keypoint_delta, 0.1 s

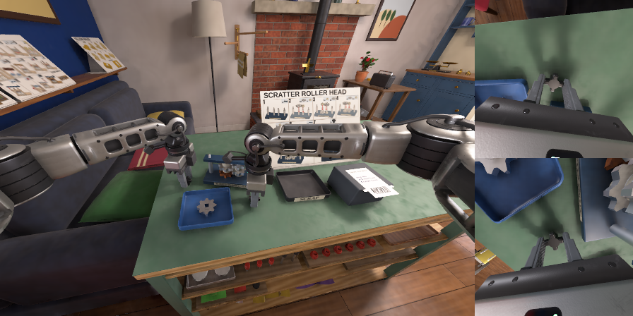R 53 391 323, 0 100 0, 13 0 99, 35. L -179 390 403, 0 100 0, 13 0 99, 35. Base. Head -1 36. Camera 414, 0 59 81, 100 0 0

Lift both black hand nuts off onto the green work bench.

R500500501501501510499501488 L500500500499501488502501511 E501500
